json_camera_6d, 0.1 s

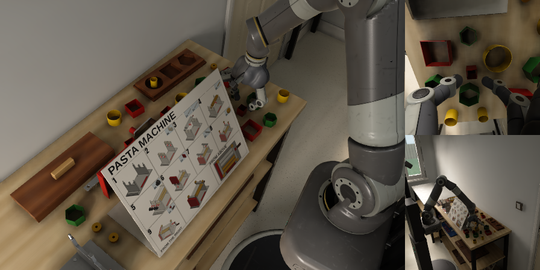R 137 -114 1170, -8 59 81, -71 -60 37, 37, tips 0 -31 176, 30 125 157, 0 29 178, -30 125 157. Base. Camera 915, 5 -61 -79
{"arm": {"position": [0.137, -0.114, 1.170], "rotation": [-0.700, 0.543, -0.465, -0.710, -0.602, 0.366], "gripper": 0.037, "thumb": [0.000, -0.031, 0.176], "index": [0.030, 0.125, 0.157], "middle": [0.000, 0.029, 0.178], "ring": [-0.030, 0.125, 0.157]}, "base": [0.000, 0.000, 0.000]}

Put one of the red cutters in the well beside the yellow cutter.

{"arm": {"position": [0.136, -0.111, 1.173], "rotation": [-0.706, 0.538, -0.461, -0.704, -0.607, 0.370], "gripper": 0.036, "thumb": [0.000, -0.031, 0.176], "index": [0.030, 0.125, 0.157], "middle": [0.000, 0.028, 0.178], "ring": [-0.030, 0.125, 0.157]}, "base": [0.000, 0.000, -0.001]}
